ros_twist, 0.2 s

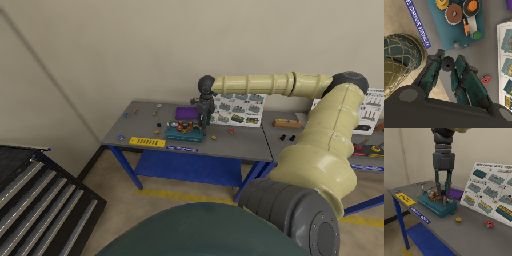R 548 -431 168, 0 1 -100, 22 -97 -1, 24. Base. Head -35 45. Camera 116 -48 702, 58 -40 -71, -57 -82 0

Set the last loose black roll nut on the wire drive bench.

twist: {linear: {x: -0.184, y: -0.071, z: -0.112}, angular: {x: -0.01, y: -0.01, z: -0.56}}
gripper: {position: 0.019}
cmd_vel: {linear: {x: 0.000, y: 0.000}, angular: {z: 0.00}}
head: {pan: 0.00, tilt: 0.00}
